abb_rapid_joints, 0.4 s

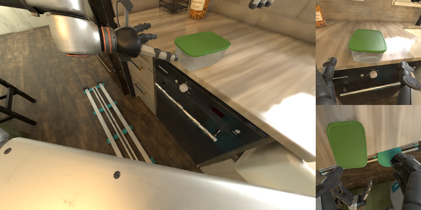R joints 136 20 -108 64 -49 109 10, 514 -113 217, -3 1 -100, -82 -57 2, 107, tips 0 -63 145, 23 62 146, 0 61 147, -23 62 147. L joints 145 52 -126 132 -126 11 -21, 481 64 92, 54 -80 -27, -83 -56 0, 126, tips 0 75 145, 23 -102 129, 0 -74 147, -23 -103 129. Torso joints 468. Base. Camera 121 13 272, 56 10 -82, 17 -98 0
T_ROB_R: MoveAbsJ [136.0,19.5,-107.5,63.8,-49.2,109.2,9.8], vmax, fine, tool0;
T_ROB_R: g_MoveTo 106.7;
T_ROB_R: Set_thumb [0.0,-63.0,144.8];
T_ROB_R: Set_index [23.0,61.7,146.4];
T_ROB_R: Set_middle [0.0,61.4,146.7];
T_ROB_R: Set_ring [-23.0,61.5,146.6];
T_ROB_L: MoveAbsJ [145.1,51.7,-125.9,132.1,-126.2,11.3,-20.6], vmax, fine, tool0;
T_ROB_L: g_MoveTo 126.1;
T_ROB_L: Set_thumb [0.0,75.1,145.4];
T_ROB_L: Set_index [23.0,-102.5,129.0];
T_ROB_L: Set_middle [0.0,-74.1,147.0];
T_ROB_L: Set_ring [-23.0,-102.6,129.0];
Set_torso [468.2];
Set_base [0.0,0.0,0.0];

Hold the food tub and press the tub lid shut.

Stop;
